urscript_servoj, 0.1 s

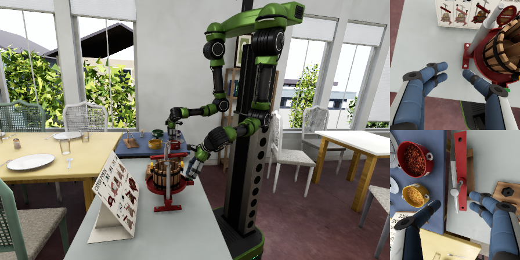R joints 10 -19 105 -55 -85 -86, 317 -388 934, -1 -25 -97, 14 96 -25, 53, tips 0 -36 145, 12 35 147, -12 35 146. L joints 14 -9 97 45 -89 46, 481 208 942, 48 -11 -87, -31 -95 -5, 27, tips 0 23 145, 12 -22 147, -12 -21 146. Torso joints 819. Base. Camera 900 920 1386, -51 -82 -27, -86 51 5
servoj([0.1727, -0.3340, 1.8328, -0.9564, -1.4879, -1.5050]) # right
rq_move(147) # right
set_thumb([0.000, -0.036, 0.145]) # right
set_index([0.012, 0.035, 0.147]) # right
set_middle([-0.012, 0.035, 0.146]) # right
servoj([0.2437, -0.1490, 1.7000, 0.7941, -1.5580, 0.7952]) # left
rq_move(199) # left
set_thumb([0.000, 0.023, 0.145]) # left
set_index([0.012, -0.022, 0.147]) # left
set_middle([-0.012, -0.021, 0.146]) # left
set_torso([0.819])
set_base([0.000, 0.000, 0.0000])

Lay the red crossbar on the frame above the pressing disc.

servoj([0.1899, -0.3156, 1.7820, -0.9822, -1.4841, -1.5025]) # right
rq_move(146) # right
set_middle([-0.012, 0.036, 0.146]) # right
set_index([0.012, -0.023, 0.146]) # left
set_middle([-0.012, -0.022, 0.146]) # left
set_base([0.000, 0.000, -0.0002])
